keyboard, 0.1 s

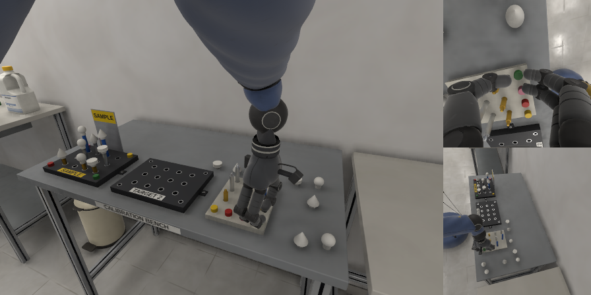R 88 420 455, -1 100 0, -64 0 -77, 19, tips 0 -22 159, 15 20 160, -15 20 160. Base. Camera 462, -1 45 89, 100 2 0

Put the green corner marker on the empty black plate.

> f5
